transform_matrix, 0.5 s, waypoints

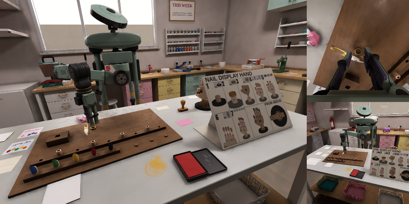R 569 -211 68, -4 1 -100, 83 56 -3, 34. Base. Camera 1282 -126 378, -89 31 -34, 34 94 -6
matrix: -0.561 0.827 -0.036 0.569 0.827 0.562 0.007 -0.211 0.026 -0.026 -0.999 0.068; gripper: 0.034
base: 0.000 0.000 0.000

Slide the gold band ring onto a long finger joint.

matrix: -0.561 0.827 -0.034 0.569 0.827 0.562 -0.001 -0.211 0.018 -0.029 -0.999 0.038
